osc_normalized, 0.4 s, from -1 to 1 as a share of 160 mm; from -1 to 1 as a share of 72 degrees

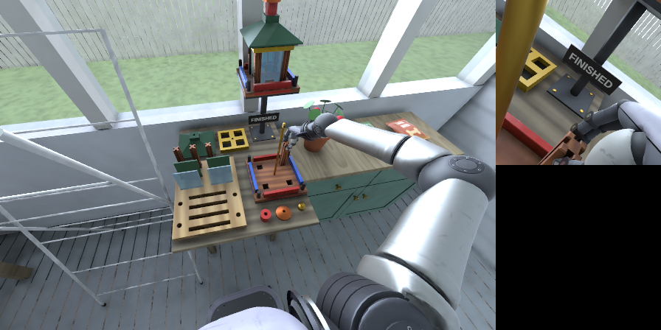R 573 -304 933, 2 27 -96, 100 -10 -1, 14, tips 15 25 104, 20 52 105, 7 51 105, -8 36 47. Base. Head -15 51. Camera 122 -21 1440, 61 -17 -78, -27 -96 0

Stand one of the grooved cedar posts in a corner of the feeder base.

[0.006, 0.001, 0.030, 0.002, -0.003, 0.000, 0.62, -0.009, -0.195, 0.079, 0.013, 0.107, 0.038, 0.015, 0.097, 0.039, 0.000, 0.000, 0.000, 0.000, 0.000, 0.000, 0.000, 0.000]
